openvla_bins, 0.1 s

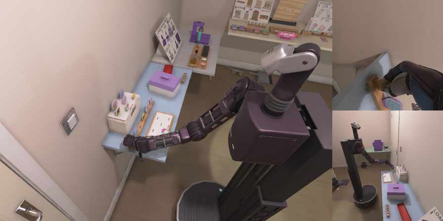R -199 186 1143, 2 13 99, -98 -20 5, 0, tips 13 34 104, 20 45 105, 6 45 105, -8 34 55, -18 33 49. Base. Camera 1019, 4 -67 -74

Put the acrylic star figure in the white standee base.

128 127 127 128 128 128 0 128 130 127 128 127 127 128 126 127 128 128 127 129 128 127 128 128 128
